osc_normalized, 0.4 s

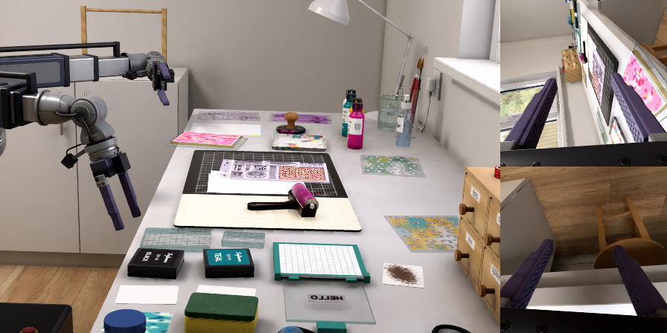R 537 -291 716, 33 -8 -94, 24 97 0, 78. L 548 308 897, 27 -94 -18, -5 17 -98, 69. Camera 803 -1797 1238, -1 97 -26, 100 1 3

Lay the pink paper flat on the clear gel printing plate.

done
